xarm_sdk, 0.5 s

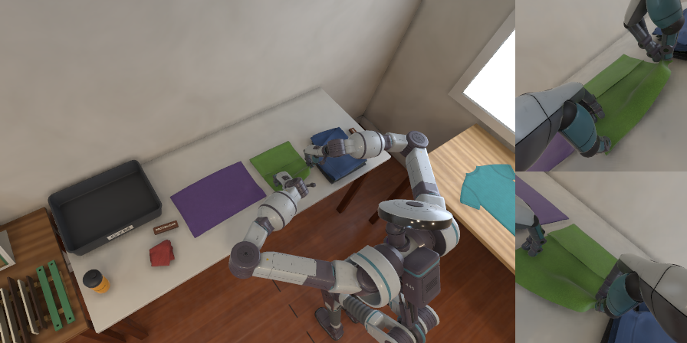R 734 -82 66, -9 -1 -100, 99 14 -9, 0, tips 19 44 154, 26 63 155, 5 62 153. L 702 132 34, 6 0 -100, -99 14 -6, 42, tips 21 -27 153, 30 -89 155, 6 -89 155. Base. Camera 115 837 1546, 41 -36 -84, -56 -83 8
right.set_servo_cartesian([734.4, -81.5, 65.9, -175.0, 0.0, 97.9])
right.set_gripper_position(0)
right.move_thumb(18.8, 44.5, 153.8)
right.move_index(25.9, 62.7, 154.6)
right.move_middle(5.2, 62.3, 152.9)
left.set_servo_cartesian([702.4, 132.0, 34.0, -176.6, 0.5, -98.0])
left.set_gripper_position(299)
left.move_thumb(20.8, -26.6, 153.1)
left.move_index(30.0, -89.1, 154.8)
left.move_middle(5.7, -88.6, 154.6)
base.move(0.0, 0.0, 0.0)

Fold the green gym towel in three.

right.move_thumb(24.8, 74.6, 142.1)
right.move_index(28.9, 42.9, 146.6)
right.move_middle(6.0, 56.8, 150.0)
left.set_servo_cartesian([701.2, 132.2, 29.0, -176.4, 0.6, -98.1])
left.move_thumb(20.9, -26.8, 152.6)
left.move_index(29.8, -89.5, 154.4)
left.move_middle(5.7, -88.1, 154.4)
base.move(0.0, 0.2, 0.0)
